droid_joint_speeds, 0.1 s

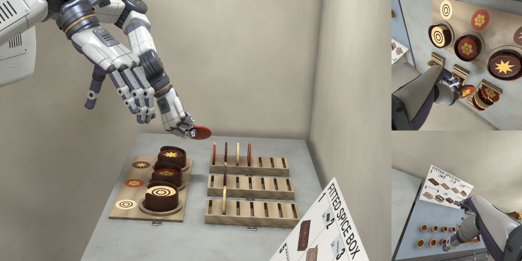R joints 74 46 -53 108 -124 95 -132, 587 -215 1217, 0 0 -100, 100 0 0, 96, tips 15 -12 123, 21 106 124, 4 106 125, -13 107 122, -28 104 102. L joints 31 78 -63 128 29 -65 -31, 425 395 964, 42 71 -56, -29 69 67, 2, tips 15 -38 124, 24 -55 125, 6 -56 125, -10 -42 56, -22 -41 51. Torso joints 819. Base. Camera 1105 -1005 1511, -40 85 -33, 90 44 2

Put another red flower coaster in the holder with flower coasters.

[0.00, 0.00, 0.00, 0.00, 0.00, 0.00, 0.00, 0.00, 0.000, 0.000, 0.000, 0.000, 0.000, 0.000, 0.000, 0.000, 0.000, 0.000, 0.000, 0.000, 0.000, 0.000, 0.000, -0.13, -0.24, -0.41, 0.35, -0.55, -0.40, -1.14, 1.00, 0.000, 0.000, 0.000, 0.000, 0.000, 0.000, 0.000, 0.000, 0.000, 0.000, 0.000, 0.000, 0.000, 0.000, 0.000, 0.000, 0.000, 0.000, 0.00]
